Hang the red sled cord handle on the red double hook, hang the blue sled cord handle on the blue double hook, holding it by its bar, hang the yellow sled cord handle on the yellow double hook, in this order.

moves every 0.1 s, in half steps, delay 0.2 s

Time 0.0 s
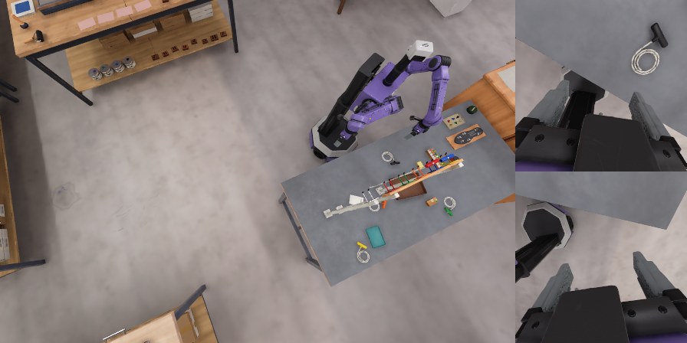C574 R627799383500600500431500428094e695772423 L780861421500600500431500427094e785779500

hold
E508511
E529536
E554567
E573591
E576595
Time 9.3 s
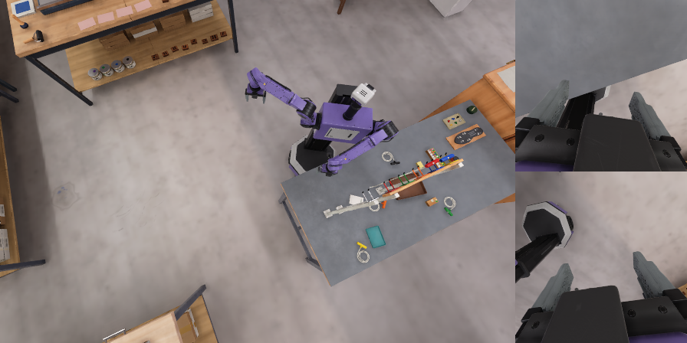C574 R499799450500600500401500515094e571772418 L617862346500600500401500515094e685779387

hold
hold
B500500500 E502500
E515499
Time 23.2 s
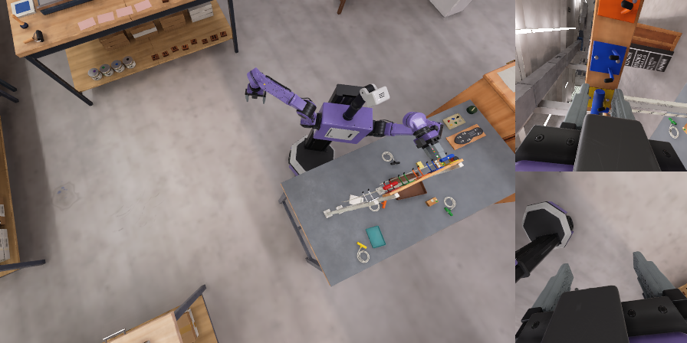C574 R499799450500600500401500515094e571772417 L719745331540506409498600505036e761793393

hold
L500500500500500500464
hold
hold
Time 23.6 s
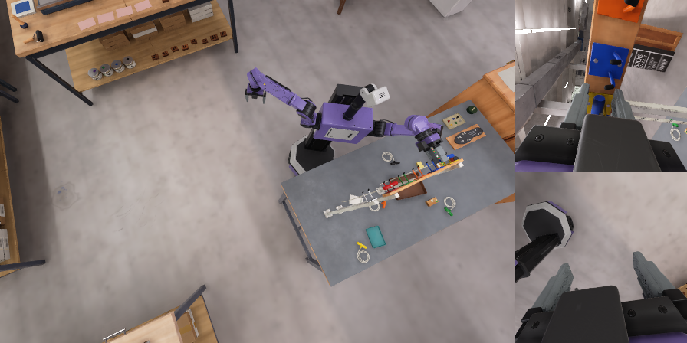C574 R499799450500600500401500515094e571772417 L720745328541506409498600505036e762794392

hold
hold
hold
L503502499500500500500
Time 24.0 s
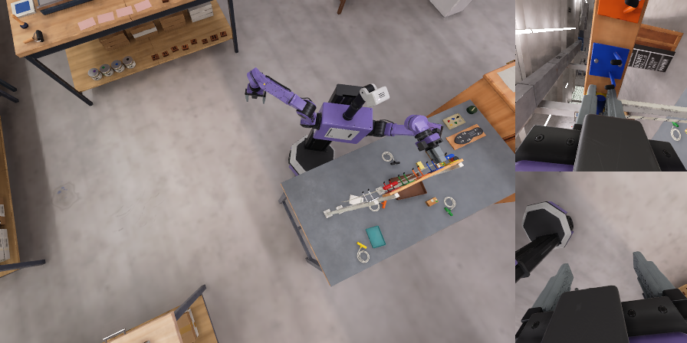C574 R499799450500600500401500515094e571772417 L720745328541505409498600505016e762794392

L502496501
L502484501
L499472506
L492468521e484482501
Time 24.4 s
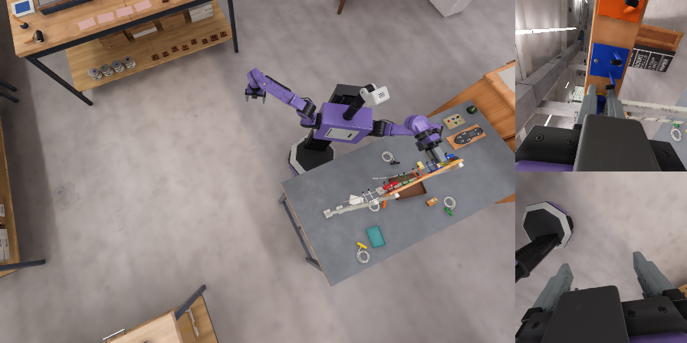C574 R499799450500600500401500515094e571772417 L720744328541505409498600505016e762794392

L481474537e483478507
L469484556e485476517
L457492561e481470524
L439496545
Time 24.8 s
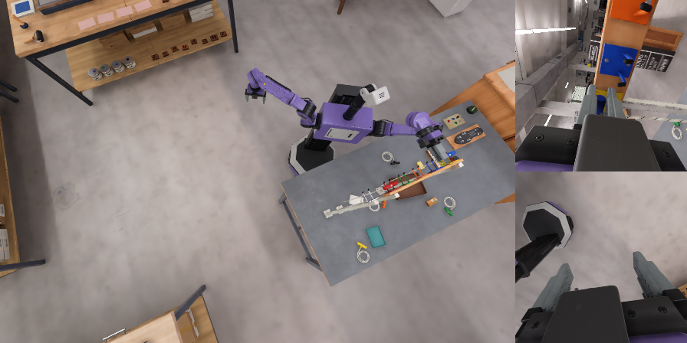C574 R499799450500600500401500515094e571772417 L719740331540505409498600505016e760792392

L424498517
L409500485
L408500464500502500500
L422502460e446474475
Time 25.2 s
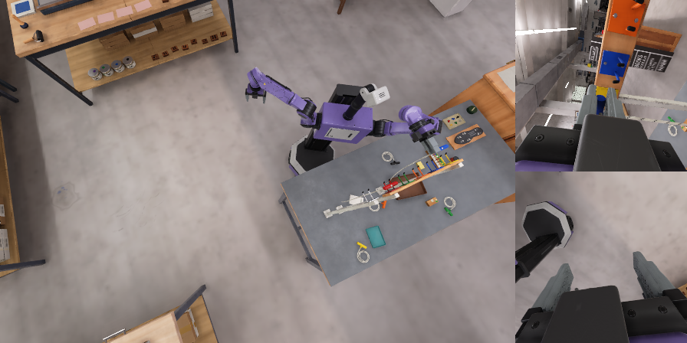C574 R499799450500600500401500515094e571772417 L710739338541505409498600505016e756787395

L445500467
L471500483
hold
hold
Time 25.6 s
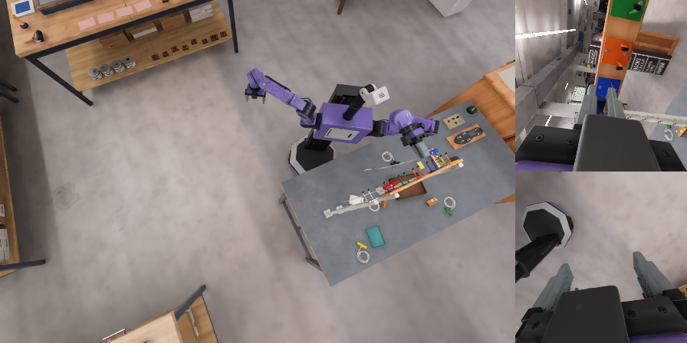C574 R499799450500600500401500515094e571772417 L698739332540506409498600505016e747781393

hold
hold
hold
L506500483
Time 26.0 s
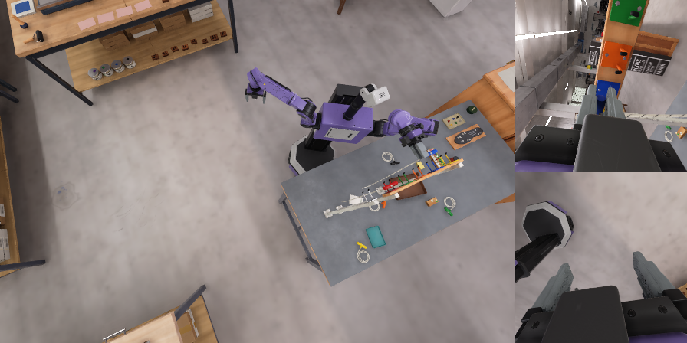C574 R499799450500600500401500515094e571772417 L697739332540505408498600505016e745781392

L515500465
L524500445
L529504434
L526510439e512526468
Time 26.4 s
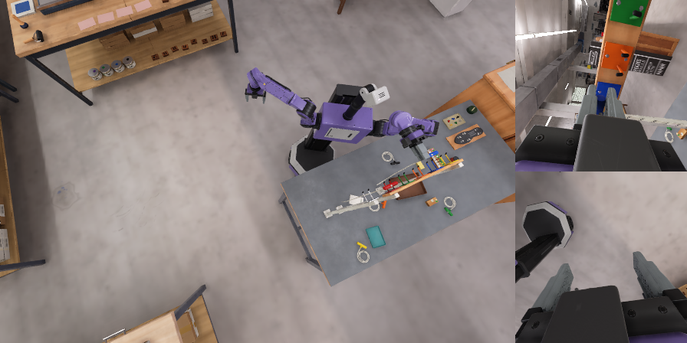C574 R499799450500600500401500515094e571772417 L698739329540506408498600505016e746781391

L519518454498500499500
L512526472
L506528488
L502522496
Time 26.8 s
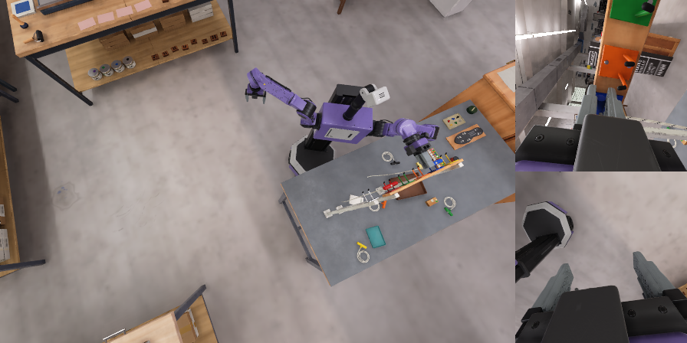C574 R499799450500600500401500515094e571772417 L702741320540505408498600505016e747785386

hold
L500506500
hold
hold
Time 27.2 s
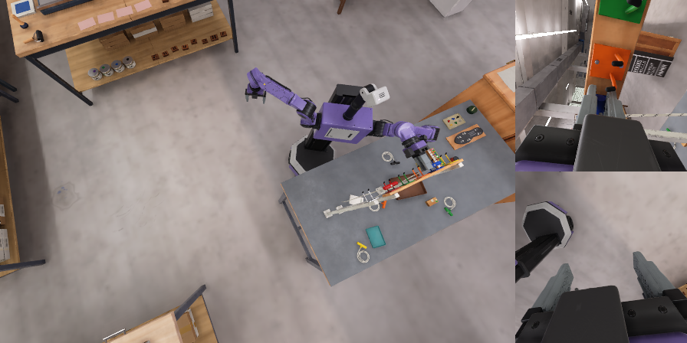C574 R499799450500600500401500515094e571772418 L702744319540505408498600504016e749787385

hold
L500500500500500500520
hold
hold
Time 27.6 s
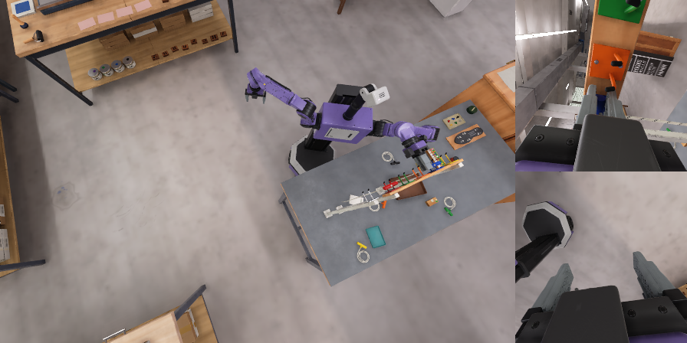C574 R499799450500600500401500515094e571772417 L702744319540505408498600504016e749787385

hold
hold
hold
hold
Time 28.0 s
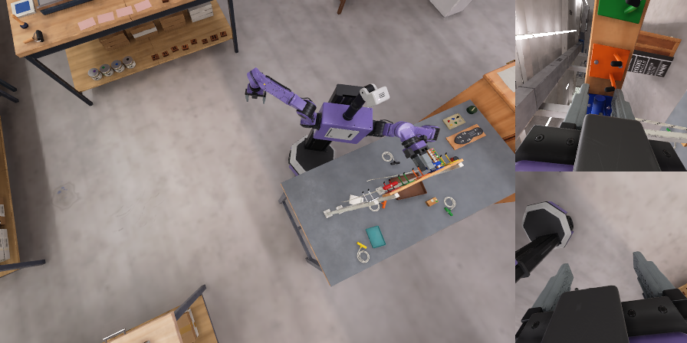C574 R499799450500600500401500515094e571772417 L702745319540505408498600504036e749787385

hold
hold
hold
hold
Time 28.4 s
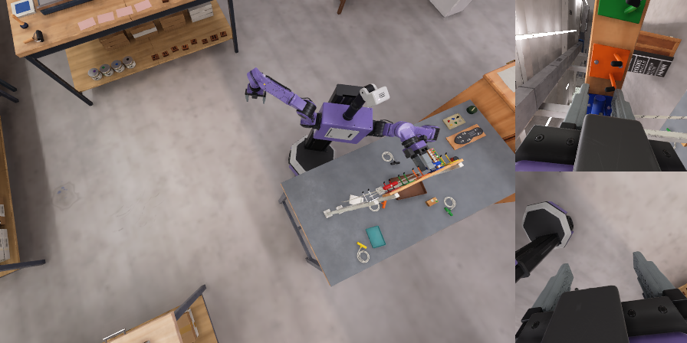C574 R499799450500600500401500515094e571772417 L702744319540505408498600504036e749787385

hold
hold
hold
hold
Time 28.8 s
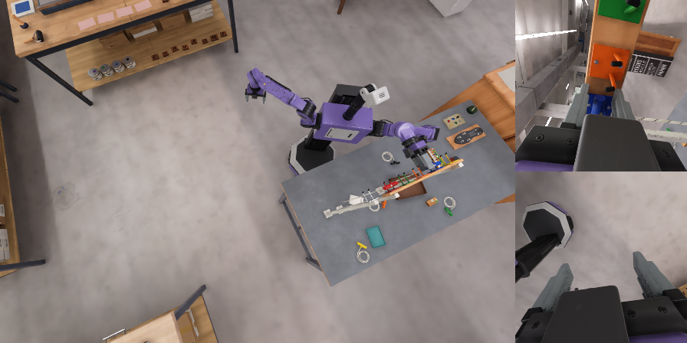C574 R499799450500600500401500515094e571772417 L702744319540505408498600504036e749787385

hold
hold
hold
hold
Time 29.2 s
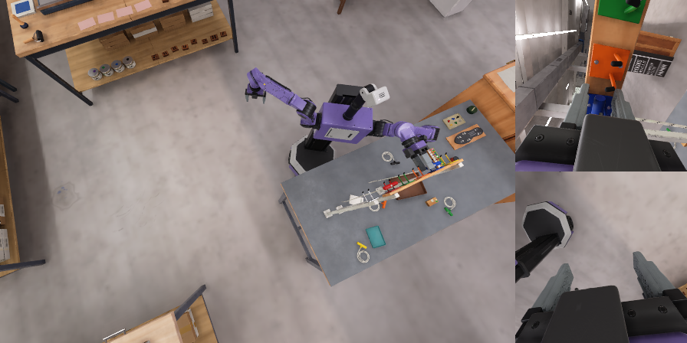C574 R499799450500600500401500515094e571772417 L702744319540505408498600504036e749787385

hold
hold
hold
hold
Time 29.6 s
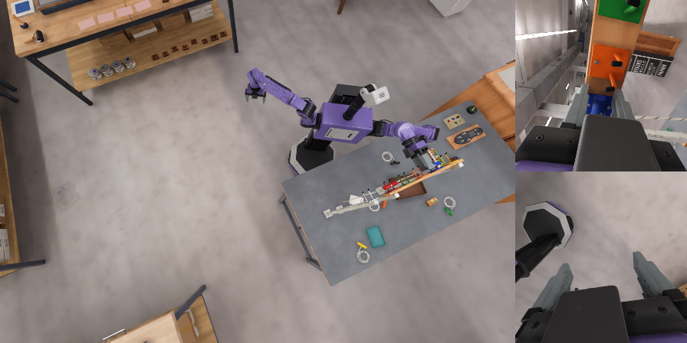C574 R499799450500600500401500515094e571772417 L702744319540505408498600504036e749787385

hold
hold
hold
hold
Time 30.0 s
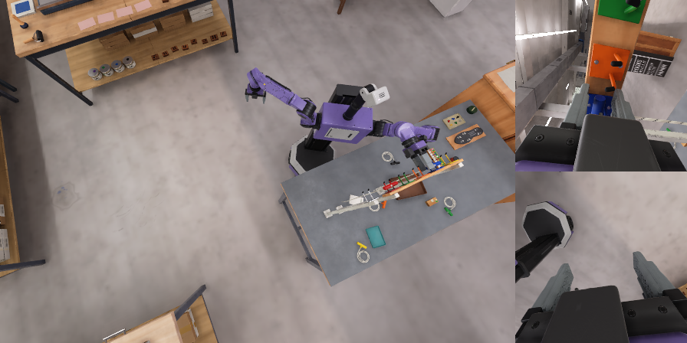C574 R499799450500600500401500515094e571772417 L702744319540505408498600504036e749787385

hold
hold
hold
hold
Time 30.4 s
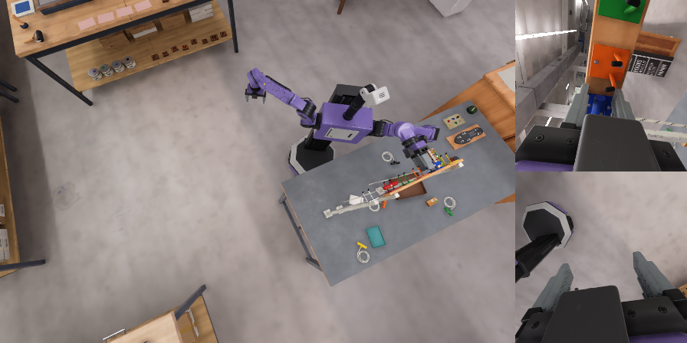C574 R499799450500600500401500515094e571772417 L702744319540505408498600504036e749787385

hold
hold
hold
hold
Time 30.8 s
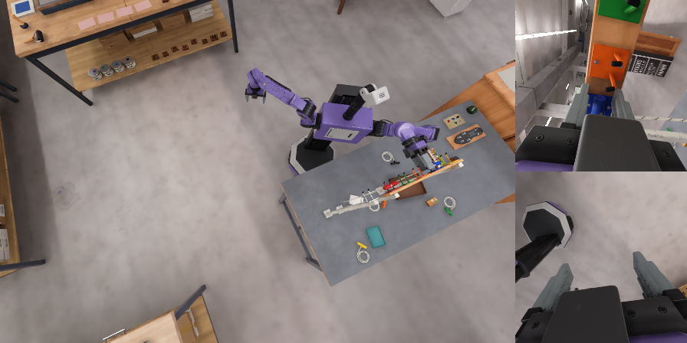C574 R499799450500600500401500515094e571772417 L702744319540505408498600504036e749787385

hold
hold
hold
hold
